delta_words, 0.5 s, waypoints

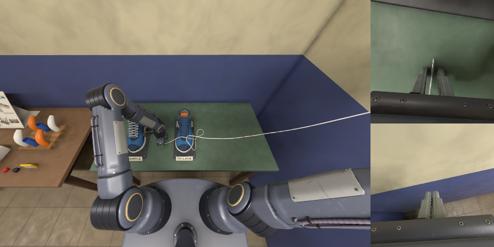R 634 170 231, 64 77 -9, -14 0 -99, 3. L -158 791 400, 0 100 0, -5 0 100, 20. Base. Head 0 54. Camera 803, 0 81 59, 100 0 0

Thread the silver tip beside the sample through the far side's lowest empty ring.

R close 3 L down 1 tipaway 0 close 20
